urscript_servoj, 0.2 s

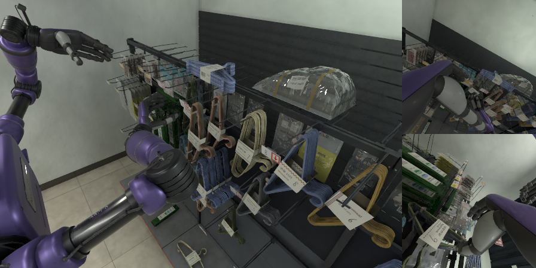R joints 113 13 -113 109 -13 -53 43, 835 179 1634, 99 12 3, -12 98 17, 114, tips 26 12 218, 37 152 219, 7 152 219, -22 153 213, -48 154 192. L joints 108 67 -38 121 90 -91 111, 559 356 1943, 44 -76 -48, -86 -51 2, 168, tips 26 19 216, 37 -182 218, 7 -183 219, -22 -184 213, -49 -181 180. Torso joints 783. Camera 294 -831 2247, 50 65 -57, 79 -61 0
servoj([1.9782, 0.2258, -1.9808, 1.8948, -0.2345, -0.9246, 0.7588]) # right
rq_move(82) # right
set_thumb([0.026, 0.012, 0.218]) # right
set_index([0.037, 0.152, 0.219]) # right
set_middle([0.007, 0.152, 0.219]) # right
set_ring([-0.022, 0.153, 0.213]) # right
set_little([-0.048, 0.154, 0.192]) # right
servoj([1.8779, 1.1706, -0.6593, 2.1158, 1.5776, -1.5930, 1.9404]) # left
rq_move(0) # left
set_thumb([0.026, 0.019, 0.216]) # left
set_index([0.037, -0.182, 0.218]) # left
set_middle([0.007, -0.183, 0.219]) # left
set_ring([-0.022, -0.184, 0.213]) # left
set_little([-0.049, -0.181, 0.180]) # left
set_torso([0.783])

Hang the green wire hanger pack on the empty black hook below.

servoj([1.9604, 0.2203, -1.9833, 1.8016, -0.2580, -0.8546, 0.7881]) # right
set_thumb([0.027, 0.012, 0.218]) # right
set_middle([0.007, 0.153, 0.219]) # right
set_little([-0.048, 0.156, 0.191]) # right
servoj([1.8801, 1.1683, -0.6596, 2.1131, 1.5776, -1.5949, 1.9397]) # left
set_torso([0.782])
